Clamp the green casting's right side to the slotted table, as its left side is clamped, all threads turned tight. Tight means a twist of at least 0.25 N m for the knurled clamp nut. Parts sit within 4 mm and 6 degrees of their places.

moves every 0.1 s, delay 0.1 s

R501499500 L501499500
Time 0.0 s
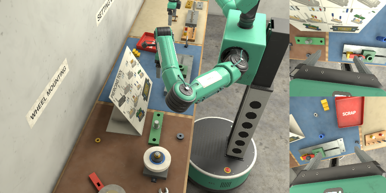C545 R543722642500600499529501596110e599681715 L522735537500600500530500595110e537695446

B497503504
B490511516
R502499498 B480522531
B471532545
B464539555
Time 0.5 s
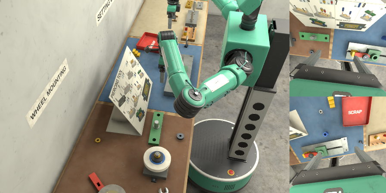C545 R542723629500600499523501597110e595681708 L528735524500600499524501597110e545695436

B459543561
B458544562
B461541558
B467535551
B475527541
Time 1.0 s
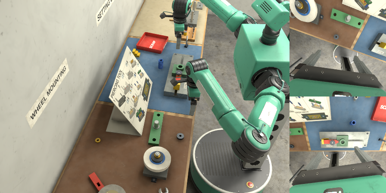C545 R546722581500600500503500600110e581681667 L553735475500600500504500600110e591695391

B484517526
hold
hold
hold
hold
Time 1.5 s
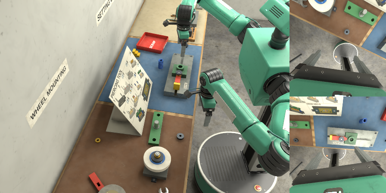C545 R549722564500600499495501600110e578682652 L565735459500600500496500600110e609695378

hold
hold
hold
hold
hold
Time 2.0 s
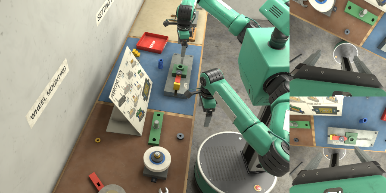C545 R550722563500600500495500600110e577681652 L566735458500600500496500600110e610695378

hold
R503500505500502500500
R504502511500504500500
R506506521500507500500
R509510531500510500500
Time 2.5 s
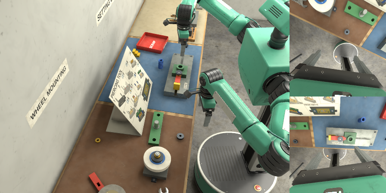C545 R550722566500600500498500600110e579682654 L565735459500600500496500600110e610695378

R512513542500514500500
R514516552500517500460e538518538
R516519560500520500460e548522542
R517521564500522500460e554526540
R517523566501522500462
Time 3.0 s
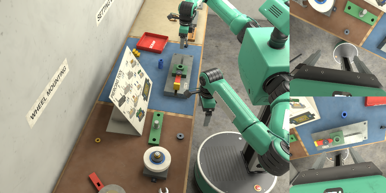C545 R556730589500600499525501597078e597691672 L565735459500600500496500600110e610695378

R517523566501522500500
R517523565501523500500
R517523566501523500500
R517523566501523500500
R517523566500522500500
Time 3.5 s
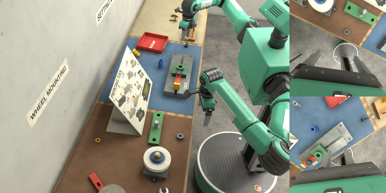C545 R565745628500600499566501575040e630709688 L565735459500600500496500600110e610695378

R517523565501522500500
R517522564501522500500e546520498
R516520561501521500500e541517497
R513517555501519500500e531515496
R511513545501516500500
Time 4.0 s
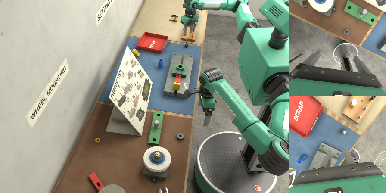C545 R573757662500600499590500543040e659721690 L565735459500600500496500600110e610695378

R508510535501512500500
R506506523501508500500
R504503514501505500500
R502500506
R501499501
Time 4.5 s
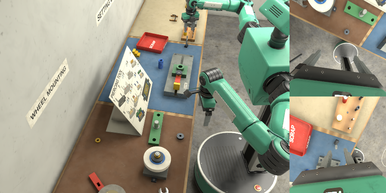C545 R576761677500600500596500527040e668724688 L565735459500600500496500600110e610695378

hold
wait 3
R501498499
R501498498
hold
hold
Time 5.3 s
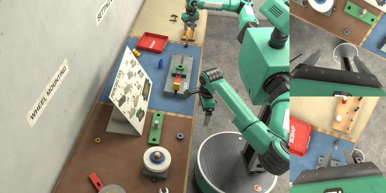C545 R576761677500600500596500527040e668724688 L565735459500600500496500600110e610695378

hold
R501502499
R500507498
R498516496
R498524496
R498532497e499502500
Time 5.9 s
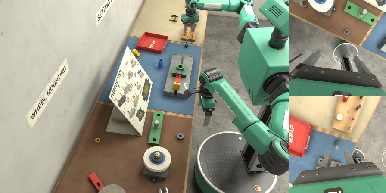C545 R576764676500600500596500527040e667723688 L565735459500600500496500600110e610695378

R499537498
R500534498
R502528499
R502518499
R501511499
